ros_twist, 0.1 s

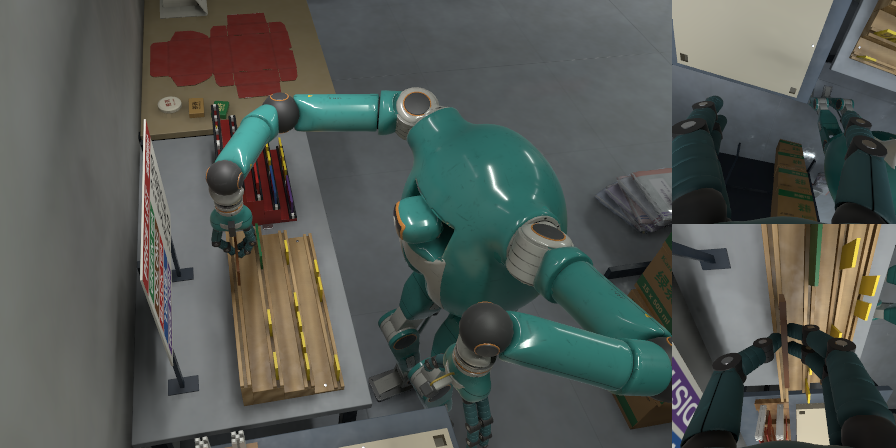R 527 -164 1000, -1 -1 -100, -97 25 1, 0, tips 0 -9 145, 12 9 146, -12 9 146. L 332 407 1154, 0 0 -100, 0 -100 0, 126, tips 0 75 145, 12 -74 147, -12 -74 147. Base. Camera 717 689 2083, -30 -58 -76, -90 42 4

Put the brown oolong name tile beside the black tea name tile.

right_twist: {linear: {x: -0.078, y: -0.218, z: 0.028}, angular: {x: 0.00, y: -0.03, z: -0.01}}
right_gripper: {position: 0.000}
right_thumb: {thumb_x: 0.000, thumb_y: 0.000, thumb_z: 0.000}
right_index: {index_x: 0.000, index_y: 0.000, index_z: 0.000}
right_middle: {middle_x: 0.000, middle_y: 0.000, middle_z: 0.000}
left_twist: {linear: {x: 0.000, y: 0.000, z: 0.000}, angular: {x: 0.00, y: 0.00, z: 0.00}}
left_gripper: {position: 0.126}
left_thumb: {thumb_x: 0.000, thumb_y: 0.000, thumb_z: 0.000}
left_index: {index_x: 0.000, index_y: 0.000, index_z: 0.000}
left_middle: {middle_x: 0.000, middle_y: 0.000, middle_z: 0.000}
cmd_vel: {linear: {x: 0.000, y: 0.000}, angular: {z: 0.00}}
